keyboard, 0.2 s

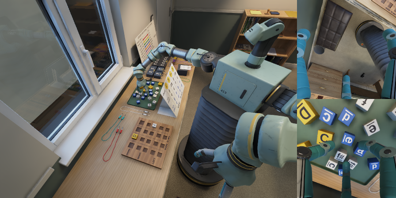R -98 939 996, 13 99 5, -37 10 -92, 53, tips 0 -34 146, 30 17 147, -30 17 147. L 182 468 117, 0 100 0, -59 0 81, 142, tips 0 82 147, 71 -41 147, -71 -41 147. Base. Camera 1820, -4 73 68, 100 6 0

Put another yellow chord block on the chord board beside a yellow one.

R> d4 f6 w30 e1 x1
